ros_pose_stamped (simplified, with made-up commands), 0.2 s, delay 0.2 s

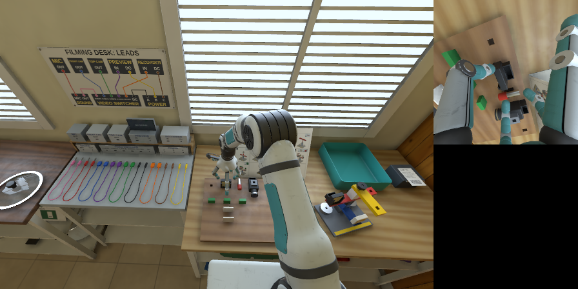R 621 162 885, 0 0 -100, 33 -95 0, 72, tips 0 -44 147, 113 -36 129, 26 36 147, -26 36 147, -113 -36 129. Base. Camera 24 191 1720, 70 3 -71, 4 -100 0
pose: {position: {x: 0.6211, y: 0.1616, z: 0.8845}, orientation: {x: -0.986, y: -0.165, z: 0.000, w: 0.001}}
gripper: {position: 0.0720}
thumb: {thumb_x: 0.0000, thumb_y: -0.0439, thumb_z: 0.1467}
index: {index_x: 0.1129, index_y: -0.0364, index_z: 0.1293}
middle: {middle_x: 0.0260, middle_y: 0.0356, middle_z: 0.1468}
ring: {ring_x: -0.0259, ring_y: 0.0357, ring_z: 0.1465}
little: {little_x: -0.1128, little_y: -0.0365, little_z: 0.1292}
base: {forward: 0.0000, left: 0.0000, turn_left: 0.000}

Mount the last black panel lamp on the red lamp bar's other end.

pose: {position: {x: 0.6213, y: 0.1624, z: 0.8532}, orientation: {x: -0.986, y: -0.165, z: 0.000, w: 0.001}}
gripper: {position: 0.0721}
thumb: {thumb_x: 0.0000, thumb_y: -0.0440, thumb_z: 0.1467}
index: {index_x: 0.1132, index_y: -0.0364, index_z: 0.1291}
middle: {middle_x: 0.0253, middle_y: 0.0349, middle_z: 0.1468}
ring: {ring_x: -0.0252, ring_y: 0.0351, ring_z: 0.1467}
little: {little_x: -0.1133, little_y: -0.0367, little_z: 0.1286}
